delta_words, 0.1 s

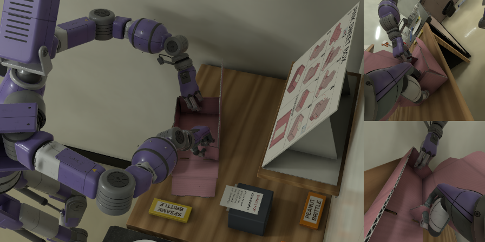R 29 1430 1199, 42 91 -2, 39 -16 91, 0, tips 15 37 105, 19 50 109, 7 46 61, -10 43 56. L 1 1428 1416, 42 91 0, 1 -1 100, 10, tips 16 -43 122, 23 -68 125, 6 -68 123, -10 -42 59. Base. Camera 2304, -3 73 68, 100 4 0

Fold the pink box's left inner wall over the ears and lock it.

R left 1 down 2 away 1 tipaway 0 open 1t506523484i505480481m500499501r500499501 L right 1 near 4 tipaway 0 close 10t501475488i499510497m500507497r500500500 B500500500
